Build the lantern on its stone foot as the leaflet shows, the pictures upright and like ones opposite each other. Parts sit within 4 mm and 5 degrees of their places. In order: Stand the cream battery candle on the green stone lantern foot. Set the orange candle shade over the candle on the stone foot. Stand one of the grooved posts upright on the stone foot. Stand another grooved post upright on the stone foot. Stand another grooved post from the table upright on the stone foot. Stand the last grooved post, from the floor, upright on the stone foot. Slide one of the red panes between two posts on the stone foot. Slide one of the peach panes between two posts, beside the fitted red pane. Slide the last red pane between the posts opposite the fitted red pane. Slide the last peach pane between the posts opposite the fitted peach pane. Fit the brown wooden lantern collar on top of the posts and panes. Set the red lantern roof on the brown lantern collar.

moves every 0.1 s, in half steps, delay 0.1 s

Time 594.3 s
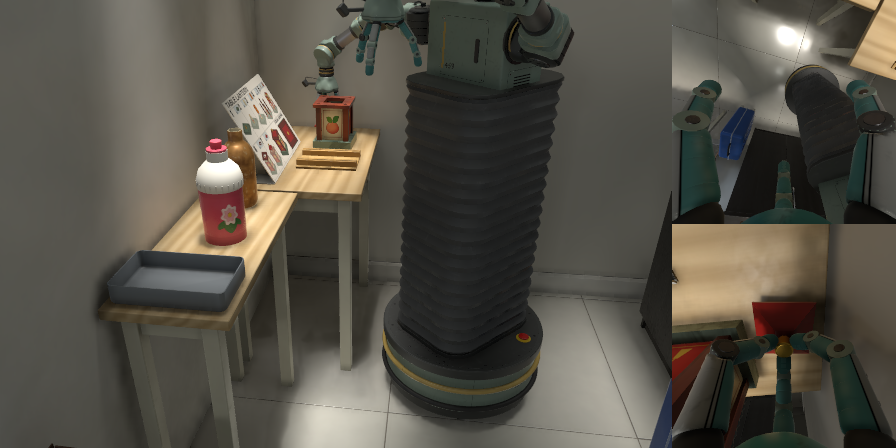C527 R493657820500600500573500569015t500484645i514508644m486507644e546562791 L529564585500600500441500581142t500582647i571459647m429459647e588518547

R504346498
R504340494
R505342484
R511358453498496500500
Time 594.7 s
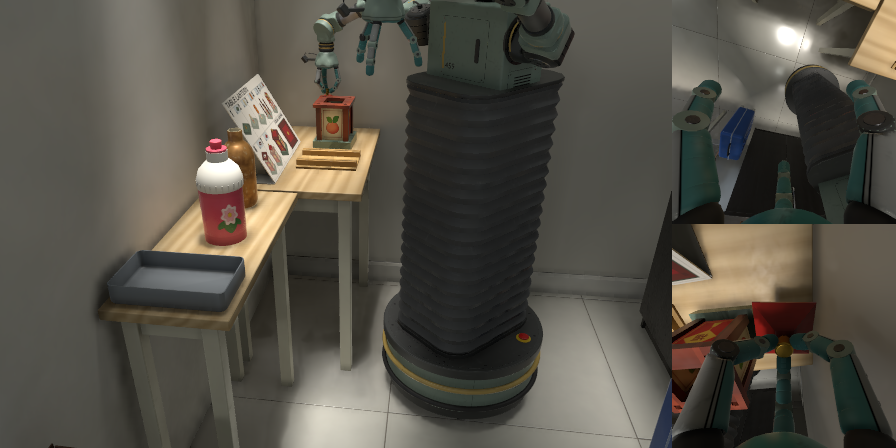C527 R494633819500600501573500569015t500484645i514508644m486507644e553548792 L529564585500600500441500581142t500582647i571459647m429459647e588518547

R517384417498494500500e549422489
R525426381500490500500e553440491
R530464361500490500500e548462495
R532494356500490500500e536478496
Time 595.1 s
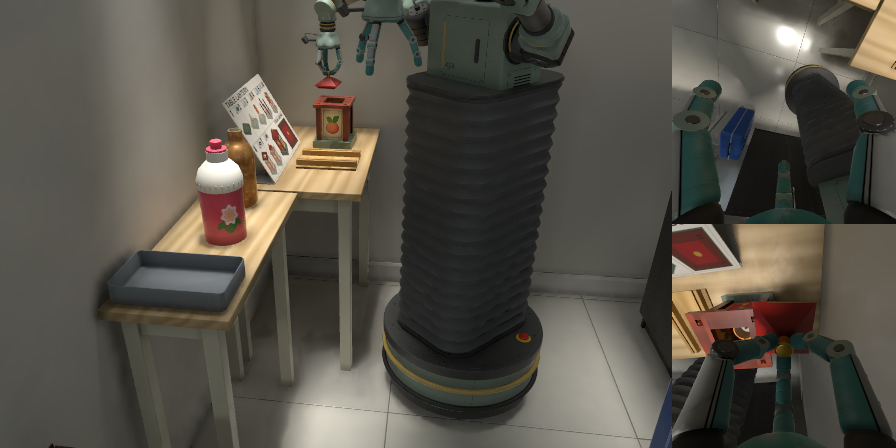C527 R496615805500600501570500571015t500484645i514508644m486507644e560535790 L529564585500600500441500581142t500582647i571459647m429459647e588518547

R532508364498490500500e522488497
R526516393498492500500e510500501
R518518427498494500500
R510514463
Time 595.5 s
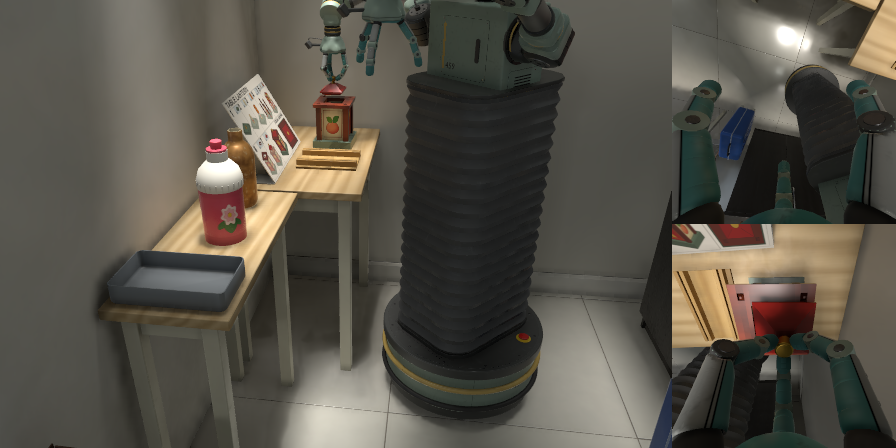C527 R500617783500600501566500575015t500484645i514508644m486507644e566532789 L529564584500600500441500581142t500582647i571459647m429459647e588518547

hold
hold
hold
R504496498
hold
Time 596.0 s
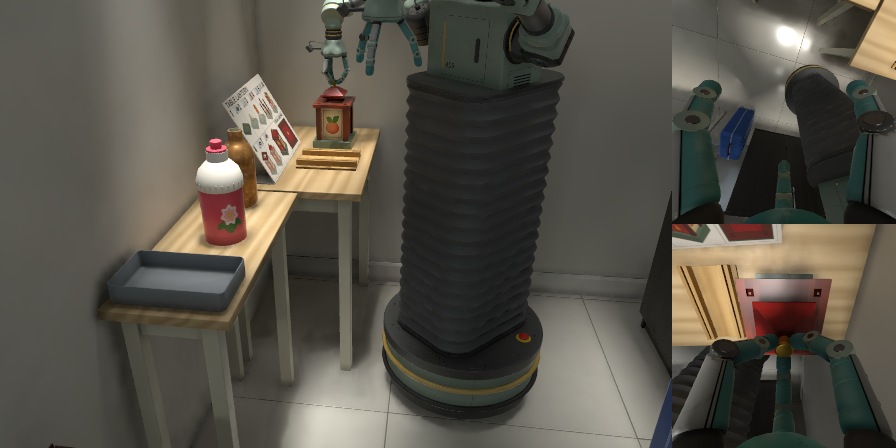C527 R501619781500600500566500576015t500484645i514508644m486507644e566532790 L529564585500600500441500581142t500582647i571459647m429459647e588518547

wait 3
R502508498
R502516498
R502518498
hold
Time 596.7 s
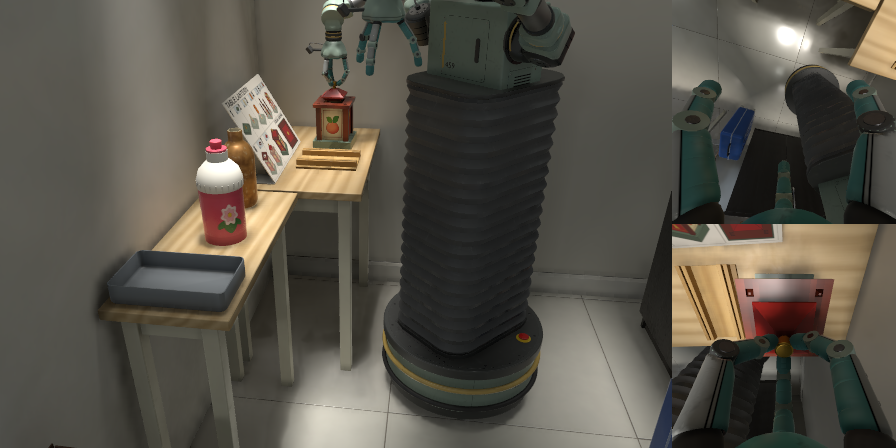C527 R501621781500600500566500576015t500484645i514508644m486507644e565533790 L529564585500600500441500581142t500582647i571459647m429459647e588518547

R502500498500498500500
Rt500511495i485491491m516492491
R504496498
hold
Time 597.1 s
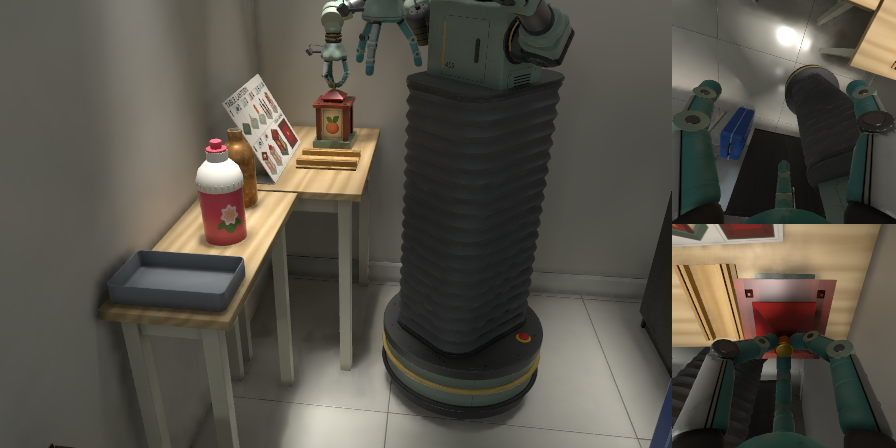C527 R501622781500600500565500576015t500484645i514508644m487508644e565534790 L529564585500600500441500581142t500582647i571459647m429459647e588518547

R504500500
R502504500
R502506500
R502508500
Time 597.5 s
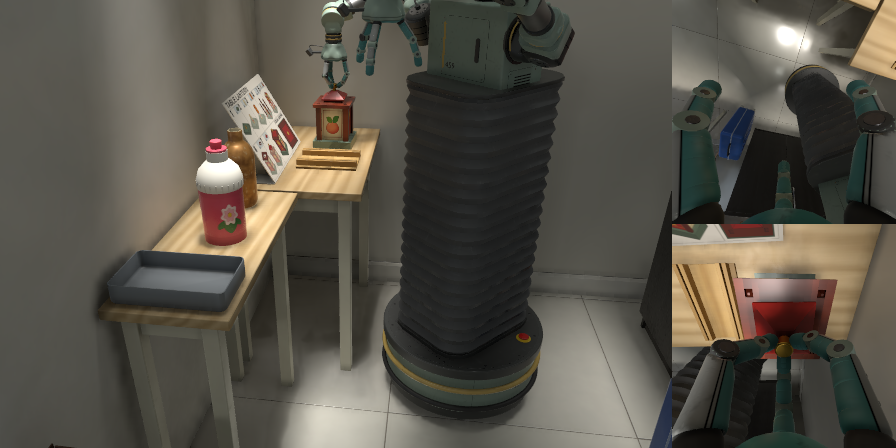C527 R501622781500600500565500576015t500484645i514508644m487508644e565534790 L529564585500600500441500581142t500582647i571459647m429459647e588518547

R504510500
R504510500
R504508500
hold
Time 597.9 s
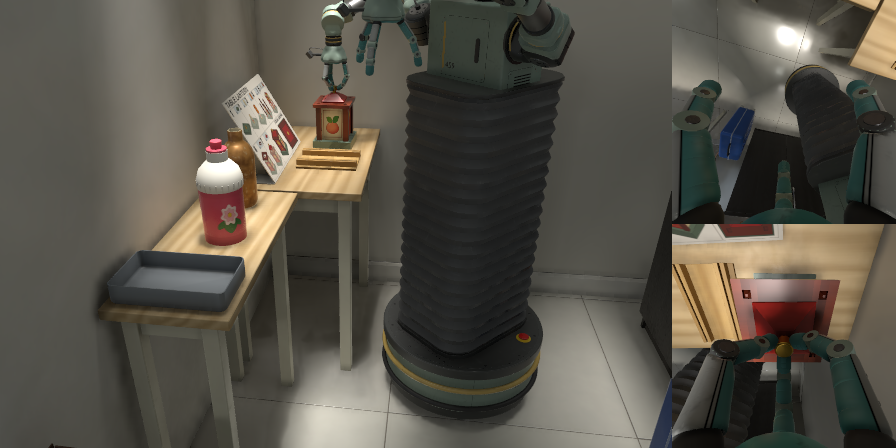C527 R501625781500600500565500576015t500484645i514508644m487508644e564535790 L529564585500600500441500581142t500582647i571459647m429459647e588518547

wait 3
Rt500506497i492496496m508496496
R502498498t500499500i499500500m501500500
R502496498t500498500i501501500m499501500
R502494498t500497500i502501500m498501500
R502492500t500497500i503502500m497502500
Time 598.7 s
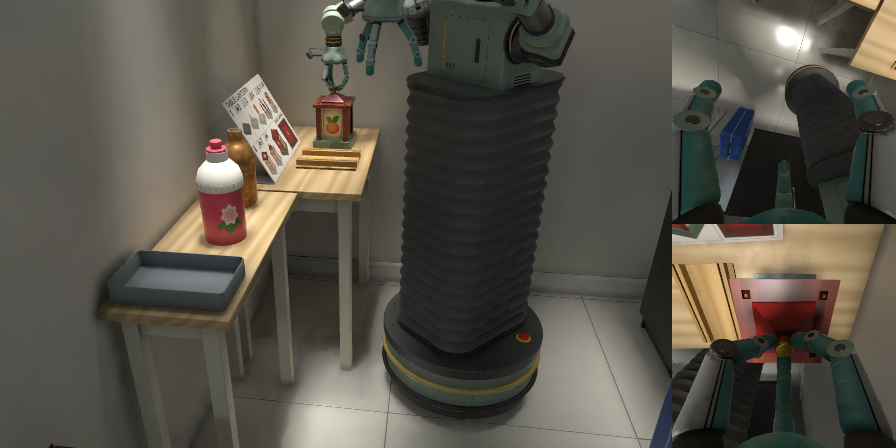C527 R501625781500600500565500576018t500482645i515509645m486508645e564535790 L529564585500600500441500581142t500582647i571459647m429459647e588518547

R502486498t500492501i508504501m492505501
R504470494t500483501i516509501m484509501
R507452484t500484501i514508501
R514434459m489506501e515472491
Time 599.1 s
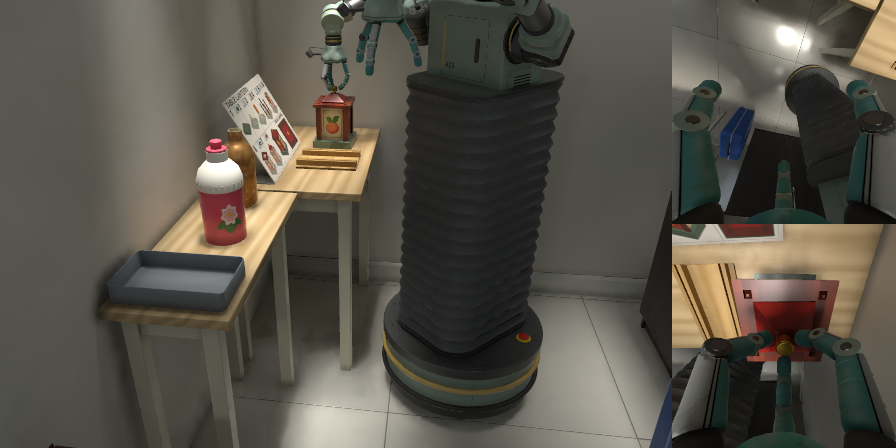C527 R501623781500600500565500576036t500474646i523513646m478513646e564534790 L529564585500600500441500581142t500582647i571459647m429459647e588518547

R520426435i504503501e515468489
R525424419e515468489
R524428421t500499500e509470488
R520440435e505476490
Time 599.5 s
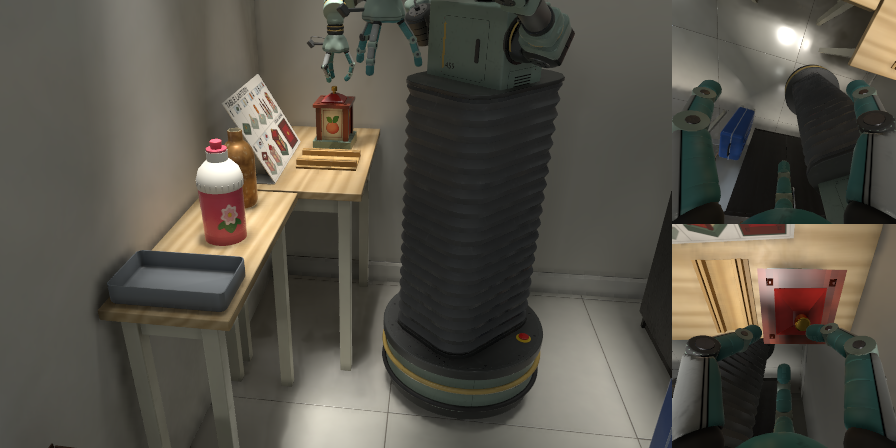C527 R503612772500600500565500576058t500463646i533519647m468519647e568529788 L529564585500600500441500581142t500582647i571459647m429459647e588518547

R515456453e500482492
R510474470e496492496
hold
hold
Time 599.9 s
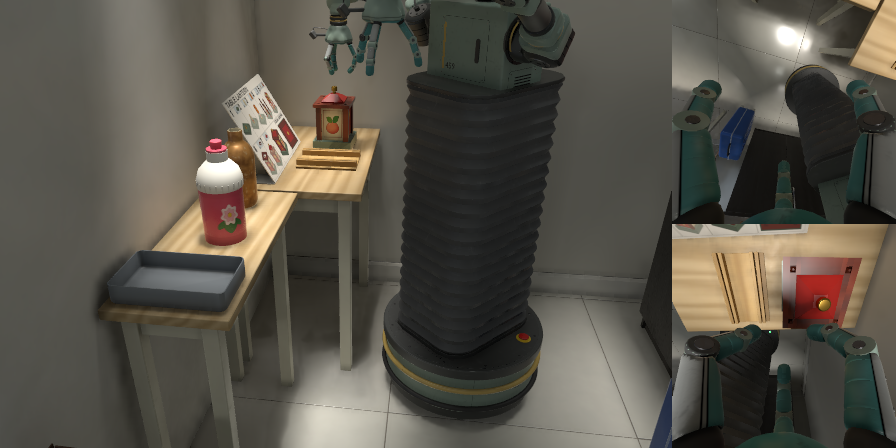C527 R505604763500600501565500576059t500462646i533519647m468519647e569525787 L529564584500600500441500581142t500582647i571459647m429459647e588518547

hold
hold
hold
hold
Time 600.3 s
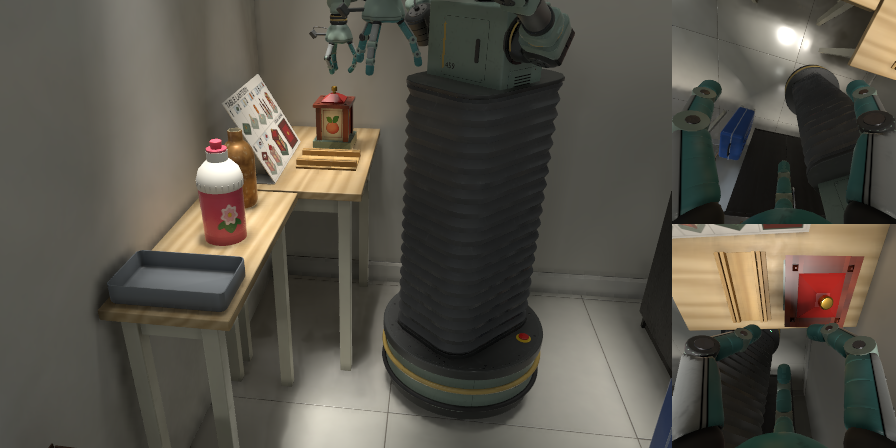C527 R506604763500600500565500576059t500462646i533519647m468519647e569525787 L529564585500600500441500581142t500582647i571459647m429459647e588518547

hold
hold
hold
hold
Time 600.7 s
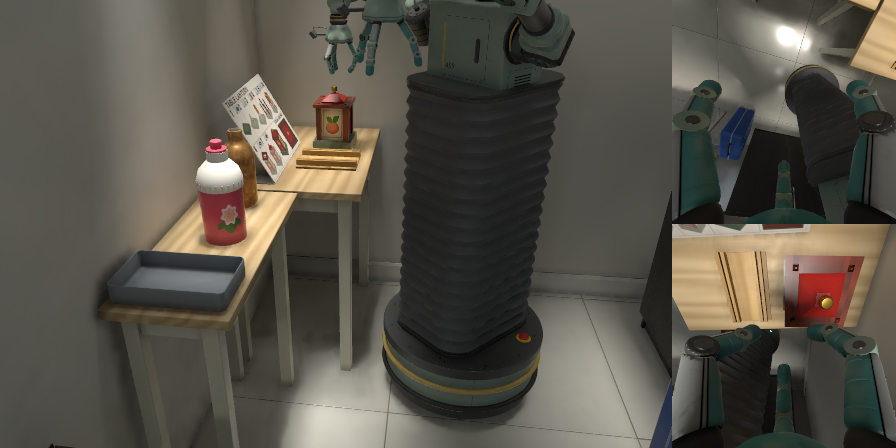C527 R505604763500600500565500576059t500462646i533519647m468519647e569525787 L529564585500600500441500581142t500582647i571459647m429459647e588518547

done
